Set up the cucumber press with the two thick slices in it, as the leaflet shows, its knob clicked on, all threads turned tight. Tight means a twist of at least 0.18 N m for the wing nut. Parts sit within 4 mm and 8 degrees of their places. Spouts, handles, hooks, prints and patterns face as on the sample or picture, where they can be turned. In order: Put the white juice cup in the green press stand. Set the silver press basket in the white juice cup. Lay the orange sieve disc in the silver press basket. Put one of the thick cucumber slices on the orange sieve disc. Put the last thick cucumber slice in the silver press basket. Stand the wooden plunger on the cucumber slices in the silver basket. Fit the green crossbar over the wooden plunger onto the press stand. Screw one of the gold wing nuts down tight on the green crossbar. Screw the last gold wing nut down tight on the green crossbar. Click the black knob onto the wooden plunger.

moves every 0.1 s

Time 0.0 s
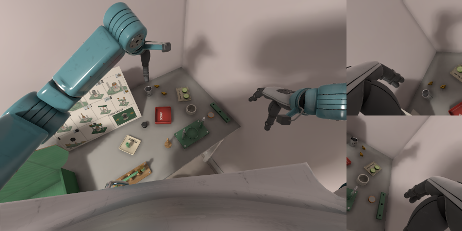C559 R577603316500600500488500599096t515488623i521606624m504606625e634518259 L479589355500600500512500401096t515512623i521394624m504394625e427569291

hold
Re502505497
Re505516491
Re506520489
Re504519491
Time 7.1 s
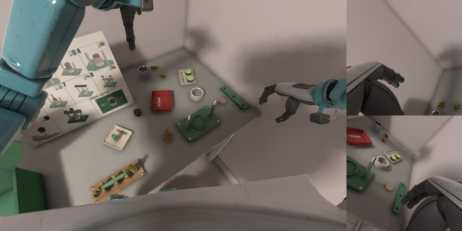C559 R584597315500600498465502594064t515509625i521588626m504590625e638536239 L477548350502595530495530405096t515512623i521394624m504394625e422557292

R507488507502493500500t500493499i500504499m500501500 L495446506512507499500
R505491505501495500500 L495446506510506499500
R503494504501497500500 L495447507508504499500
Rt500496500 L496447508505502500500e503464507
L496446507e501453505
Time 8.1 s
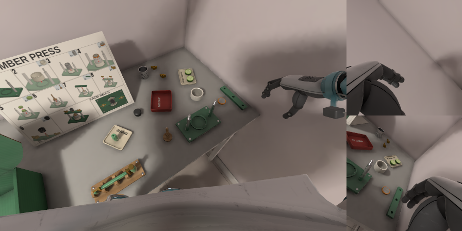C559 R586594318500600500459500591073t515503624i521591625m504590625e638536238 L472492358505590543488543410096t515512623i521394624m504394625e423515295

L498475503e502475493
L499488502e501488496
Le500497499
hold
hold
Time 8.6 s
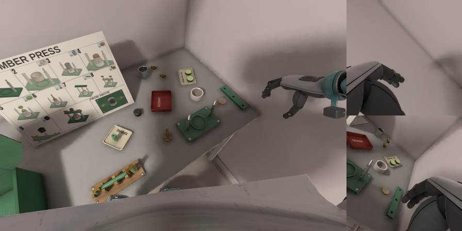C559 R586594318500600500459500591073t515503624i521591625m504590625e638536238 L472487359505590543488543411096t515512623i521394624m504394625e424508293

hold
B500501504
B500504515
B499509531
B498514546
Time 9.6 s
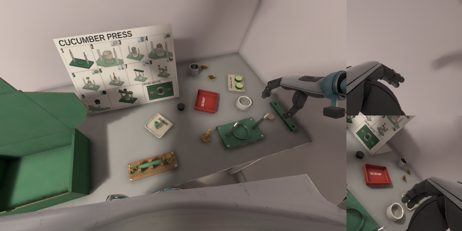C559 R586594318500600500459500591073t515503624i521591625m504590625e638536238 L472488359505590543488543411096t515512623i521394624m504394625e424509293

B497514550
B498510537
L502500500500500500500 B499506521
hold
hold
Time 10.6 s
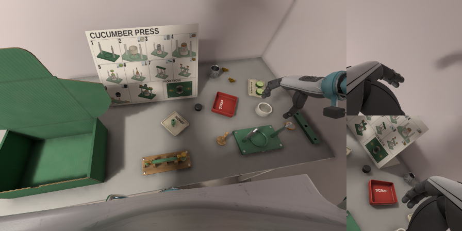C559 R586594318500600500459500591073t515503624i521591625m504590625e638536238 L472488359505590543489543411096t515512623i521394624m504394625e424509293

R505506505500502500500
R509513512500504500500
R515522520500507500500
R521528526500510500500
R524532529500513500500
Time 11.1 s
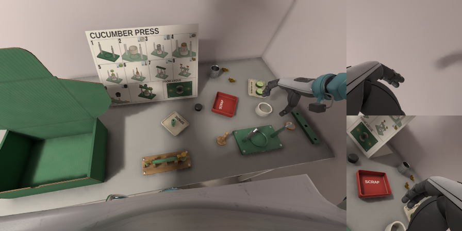C559 R593604327500600499471501596073t515503624i521591625m504590625e638536244 L472488359505590543489543411096t515512623i521394624m504394625e424509293

R524533530501514500500
R522533527501513500500
R519531524500511500500
R513525517500507499500
R507519509501504499500
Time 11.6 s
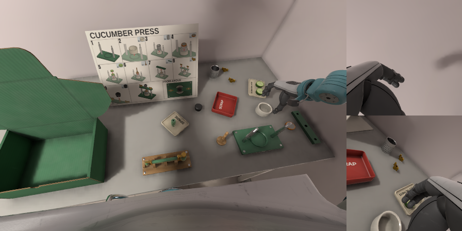C559 R602619338500600499488501599073t515503624i521591625m504590625e636537258 L472488359505590543489543411096t515512623i521394624m504394625e424509293

R503510503
R501503501
hold
hold
R500507500500501500500
R500514500500502500500
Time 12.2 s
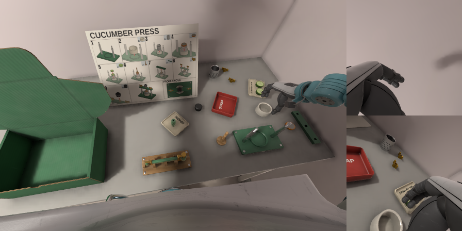C559 R603622340500600500490500600073t515503624i521591625m504590625e635538260 L472488359505590543489543411096t515512623i521394624m504394625e424509293

R500519499
R500519500
R500515500
R500510500
R500505500
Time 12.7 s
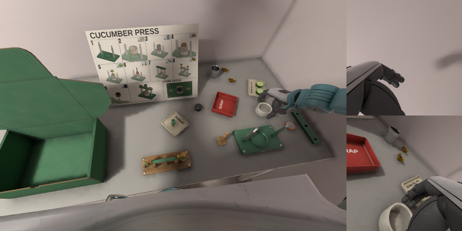C559 R603631339500600500491500600073t515503624i521591625m504590625e634540264 L472488359505590543489543411096t515512623i521394624m504394625e424509293

hold
hold
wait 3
Re501503496
Re501507495
hold
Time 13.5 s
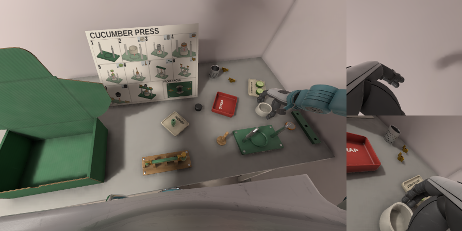C559 R603631339500600500492500600073t515503624i521591625m504590625e634541263 L472487359505590543489543411096t515512623i521394624m504394625e424509293

Re501506494
hold
Re501506494
hold
Re500507496
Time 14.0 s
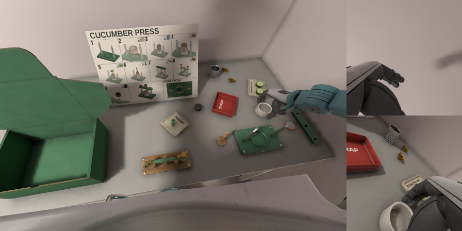C559 R603631339500600500492500600073t515503624i521591625m504590625e634544261 L472488359505590543489543411096t515512623i521394624m504394625e424509293

hold
Re500508495
Re500509494
Re500510494
Re500508494
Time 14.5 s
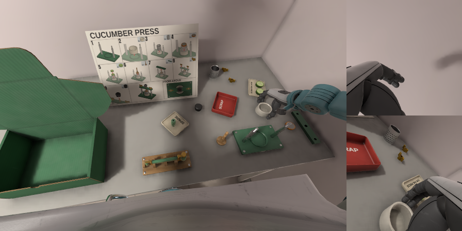C559 R603631339500600500492500600073t515503624i521591625m504590625e634548258 L472488359505590543489543411096t515512623i521394624m504394625e424509293

Re499510494
Re499512493
Re498514493
Re497516492
Re496519491
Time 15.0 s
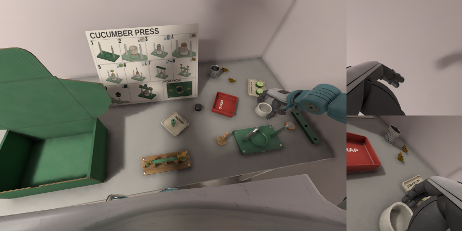C559 R603631339500600500491500600073t515503624i521591625m504590625e633555254 L472488359505590543489543411096t515512623i521394624m504394625e424509293

Re494523489
Re492526489
Re489530488
Re488528490
hold
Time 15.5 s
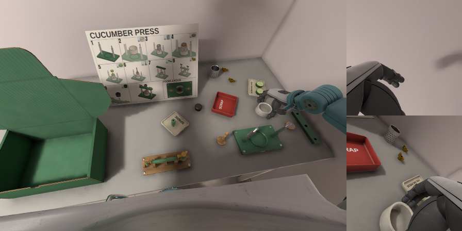C559 R603631339500600500492500600073t515503624i521591625m504590625e629568248 L472488359505590543489543411096t515512623i521394624m504394625e424509293

hold
hold
hold
Rt500505500i500494500m500495500
hold
Rt500505500i500494500m500495500
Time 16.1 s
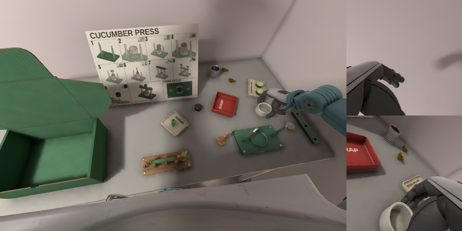C559 R603631339500600500492500600064t515507624i521585625m504586625e629569248 L472488359505590543489543411096t515512623i521394624m504394625e424509293

Rt500504500i500495500m500495500
Rt500504500i500495500m500495500
Rt500504500i500495500m500495500
Rt500504500i500495500m500495500
Rt500499500i500499500m500495500
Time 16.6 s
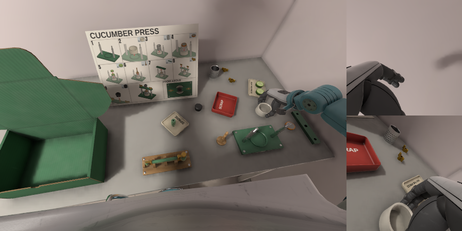C559 R603631339500600500492500600054t515511624i521579625m504579625e629569248 L472488359505590543489543411096t515512623i521394624m504394625e424509293

Rt500501500m500499500
Rt500509500i500496500m500499500
Rt501517498i500491499m500497499
Rt501520497i500488498m500494498
R499497500
R498492499t501519497i499486498m500492498
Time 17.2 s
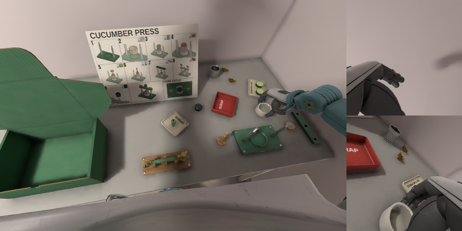C559 R603631339500600500492500600051t515513624i522578625m504579625e629569248 L472488359505590543489543411096t515512623i521394624m504394625e424509293

R494486495500498500500
R487483487499494500500
R479483479500490500500
R471486472500486501500e509482488
R468488470500481501500e508481491
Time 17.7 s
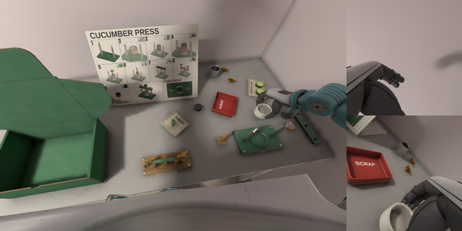C559 R594623331500600500478500598051t516513624i521578625m504579625e633562244 L472488359505590543489543411096t515512623i521394624m504394625e424509293

R469490470500477500500
R478494469499474500500
R490497467499473500500
R499500466499474501500
R505503465500477501500
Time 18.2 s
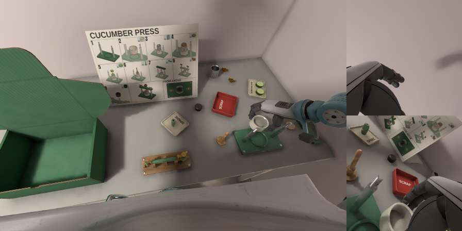C559 R585620314500600500437500578051t516513624i521578625m504579625e636551237 L472488359505590543489543411096t515512623i521394624m504394625e424509293

R506507471500482500500e496509474
R504511482500489500500e495513483
R502510492e496511492
Re498506497
R500501499
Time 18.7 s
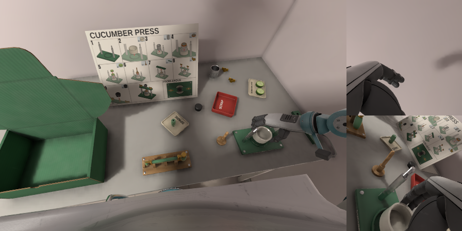C559 R587624305499600500425499566051t516513624i521578625m504579625e634555229 L472488359505590543489543411096t515512623i521394624m504394625e424509293

hold
hold
hold
R500502500
R500504500
R500505499t500519497
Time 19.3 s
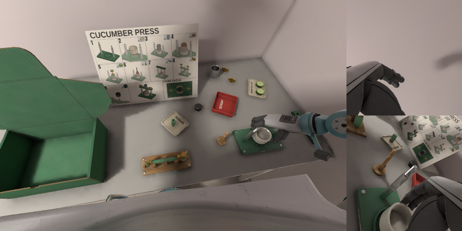C559 R587625305499600500425500566051t516513624i521578625m504579625e634555229 L472487359505590543489543411096t515512623i521394624m504394625e424509293

R500505499
R500505500
R500505500
R500505500
R500504500
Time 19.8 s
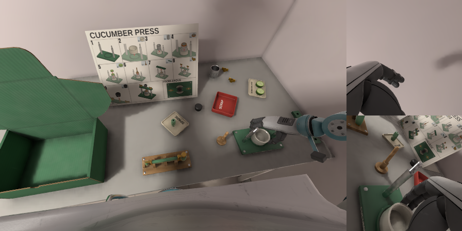C559 R587627305499600500425500566051t515513624i521578625m504579625e634556230 L472487359505590543489543411096t515512623i521394624m504394625e424509293

hold
R500501500
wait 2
R500500500t501515499i500490499m501495500
R500498500t500505500i500497500m500498500
R500493500t500499500i500501500m500501500
R498487502t500499500i500501500
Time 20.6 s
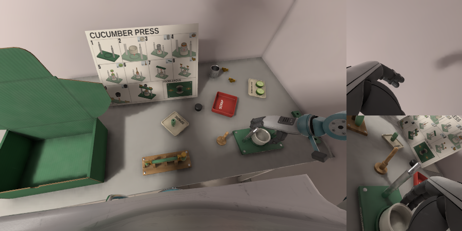C559 R587626305499600500425500566054t515511624i521579626m504580625e634556229 L472487359505590543489543411096t515512623i521394624m504394625e424509293

R493479510500503499500t500499500i500502500m500502500
R486474519500508499500t500498500i500502500m500502500
R481478527500516500500t500495500i500507500m500506500
R478484532500522500500t500494500i500509500m500508500
R481490530500523500500
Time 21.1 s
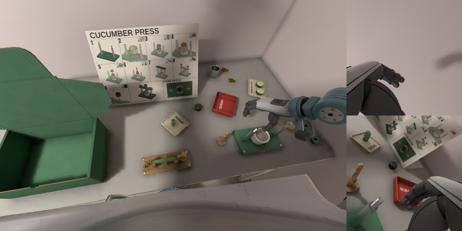C559 R578616317501600500443501582067t515505624i521587626m504587625e636552241 L472487359505590543489543411096t515512623i521394624m504394625e424509293

R487494524500521501500e495510524
R490497521501519501500e487536511
R489499524501521500500
R487500530500526500500
R485500537500529500500t501500500
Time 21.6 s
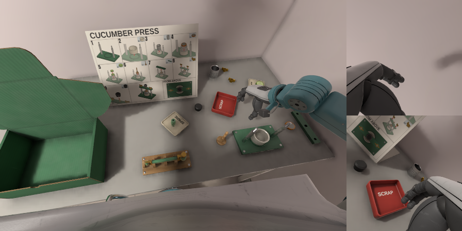C559 R572615331500600499482501598070t515504624i521589626m504589625e628570252 L472488359505590543489543411096t515512623i521394624m504394625e424509293

R485501541501529500500
R486502545501525500500
R486502549501520500500
R486500551500511499500
R486498551500502499500
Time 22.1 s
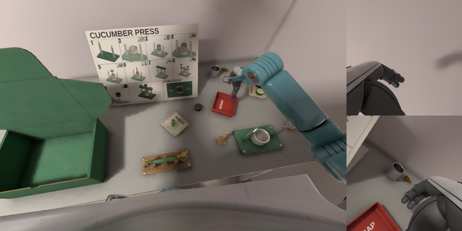C559 R564615356500600499517501599070t515504624i521589626m504589625e604586273 L472488359505590543489543411096t515512623i521394624m504394625e424509293

R488496551501493500500
R489495551501487500500
R490494552501484500500
R490493552501483500500
R491496550501487501500
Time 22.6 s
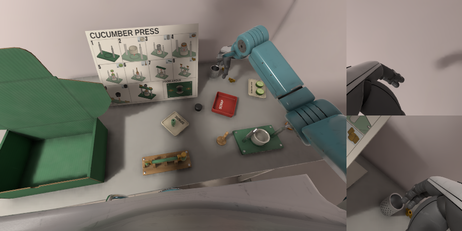C559 R558612383501600499493501600070t515504624i521589626m504589625e590578292 L472488359505590543489543411096t515512623i521394624m504394625e424509293

R491500548501493501500
R494507536501497500500
R497513520
R501513508
R501507502
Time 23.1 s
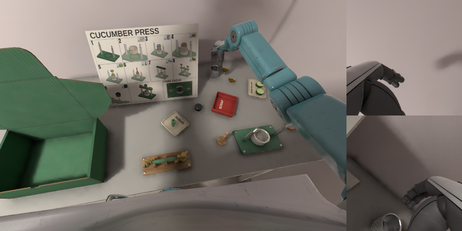C559 R555616396501600499489501599070t515504624i521589626m504589625e578570303 L472488359505590543489543411096t515512623i521394624m504394625e424509293

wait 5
R501500500
hold
R501500500
hold
hold
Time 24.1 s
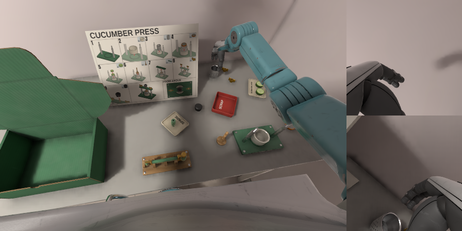C559 R555616396501600500489500599070t515504624i521589626m504589625e578570303 L472488359505590543489543411096t515512623i521394624m504394625e424509293

R500502500t500501500m500499500
R500507500500499501500m501500500
R500513500500498501500t500506500i500497500m500498500
R501518500t500502500i500498500m500498500
R500519500t500502500m500499500
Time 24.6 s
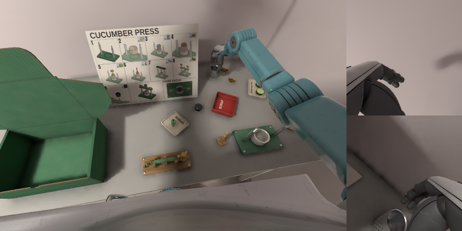C559 R556622396500600500487500599065t515507624i521587626m504587625e577571302 L472488359505590543489543411096t515512623i521394624m504394625e424509293

R500516500t500509500i500494500m500496500
R500510500t500502500i500499500m500499500
R500505500t500508500i500494500m500496500
Rt500497500i500501500m500499500
hold
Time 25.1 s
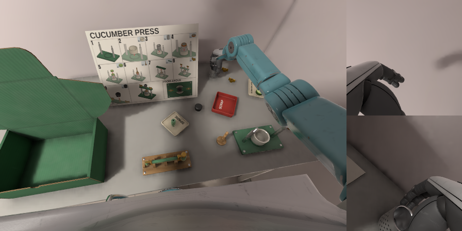C559 R556626396500600500487500599056t516512625i521583626m504584625e576572302 L472488359505590543489543411096t515512623i521394624m504394625e424509293

Rm500501500
hold
Rt500505500i500495500m500495500
hold
Ri500495500m500495500
Rt500504500i500495500m500495500
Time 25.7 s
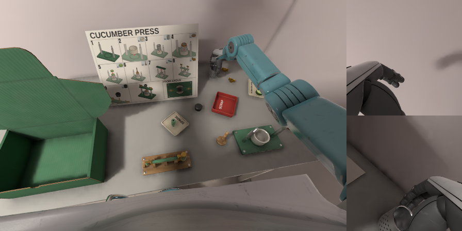C559 R556626396500600500487500599051t516514625i521580626m504580625e576572302 L472488359505590543489543411096t515512623i521394624m504394625e424509293

Rt500504500i500495500m500495500
Rt500504500i500494500m500495500
Rt499504500i500494500m500495500
Rt499499500i500494500m500495500
Rt500504499i500497499m500499499
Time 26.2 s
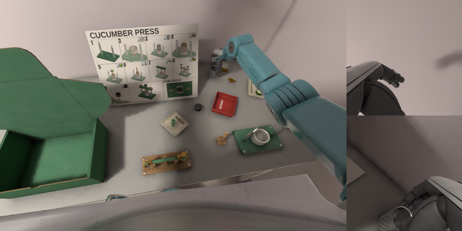C559 R556626396500600500487500599041t515516625i521573626m504573626e576572302 L472488359505590543489543411096t515512623i521394624m504394625e424509293

Rt501513498i499495499m500498499
Rt502521496i499491498m500496498
hold
R500496500t501519496i500487497m500492498
R500490500
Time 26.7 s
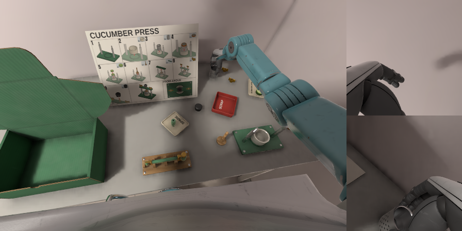C559 R556626396500600500487500599039t515519624i521573626m504573625e576572302 L472488359505590543489543411096t515512623i521394624m504394625e424509293

R502481495500499500500
R505474485500498500500
R510474472500496500500
R514480460500493500500e544512474
R516487453499490500500
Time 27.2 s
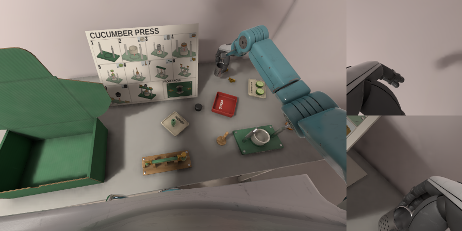C559 R559614385500600501482499598039t515519624i522572625m504573625e590576294 L472488359505590543489543411096t515512623i521394624m504394625e424509293

R517493450499489500500
R517496449499488500500
R517498449499487501500
R517498449499486501500
R518498450499486500500
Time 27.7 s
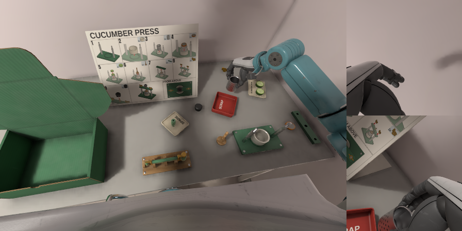C559 R568612359500600500460500592039t515519624i522572625m504573625e612577275 L472488359505590543489543411096t515512623i521394624m504394625e424509293

R518498450499486500500
R518498450499486501500
R517498452499487501500
R515498458500488500500
R513498463500490500500e526451474
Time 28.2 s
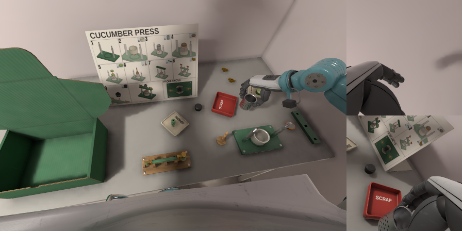C559 R577611334500600501440500580039t515519624i522572625m504573625e631562254 L472488359505590543489543411096t515512623i521394624m504394625e424509293

R511498468499492500500e519455480
R508499472499493500500e510478478
R507500474499493501500e501506474
R509500474499494500500e497519469
R512500470500494500500
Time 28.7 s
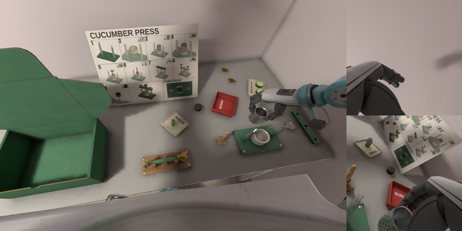C559 R582610319500600500429500571039t515519624i522572625m504573625e635555241 L472488359505590543489543411096t515512623i521394624m504394625e424509293

R514502463500493500500
R512505466499494500500
R508508478
R504507490
R501504497
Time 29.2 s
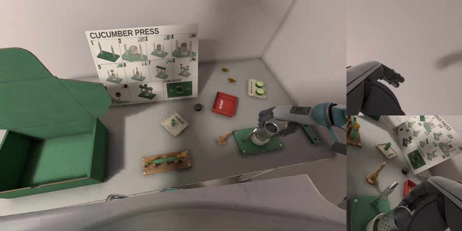C559 R587613305500600500424500565039t515519624i522572625m504573625e631563224 L472488359505590543489543411096t515512623i521394624m504394625e424509293

hold
hold
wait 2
R500500500
R500502500
R500504500t502519496
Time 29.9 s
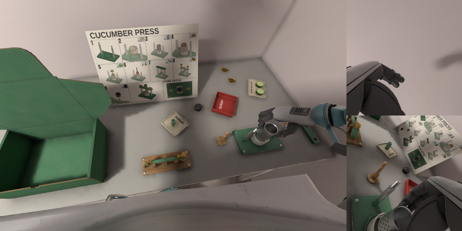C559 R587613305500600500424500565039t515519624i522572625m504573625e631563224 L472488359505590543489543411096t515512623i521394624m504394625e424509293

R499505501
R499506501
R500506500
R500505500
R500505500
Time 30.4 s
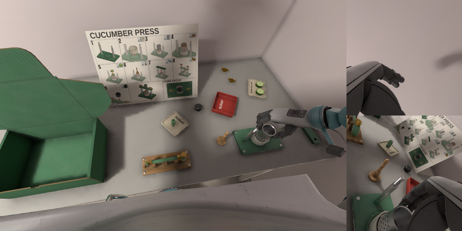C559 R587616305500600499424500566039t516519624i522572625m504573625e631563225 L472488359505590543489543411096t515512623i521394624m504394625e424509293

R500505500
R500505500
R500505500
R500505500
R500505500
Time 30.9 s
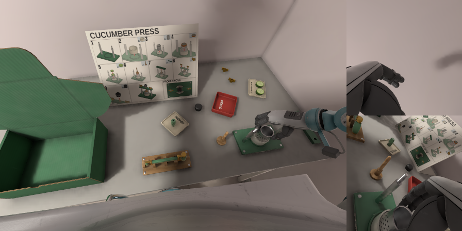C559 R587619305500600500424500565039t516519624i522572625m504573625e631564225 L472488359505590543489543411096t515512623i521394624m504394625e424509293

R500505500
R500505500
R500505500
R500505500
hold
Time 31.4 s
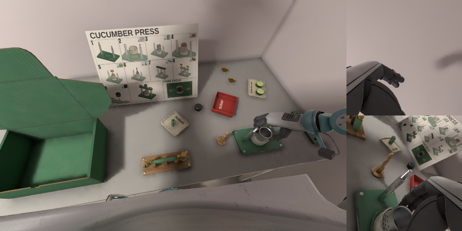C559 R587622305500600500424500565039t516519624i522572625m504573625e630564225 L472488359505590543489543411096t515512623i521394624m504394625e424509293

hold
R500499500t501517497i499489498m501494499
R500498500t501508499i499495499m500497499
R500493500t500499500i500501500m499500500
R500486500m500501500
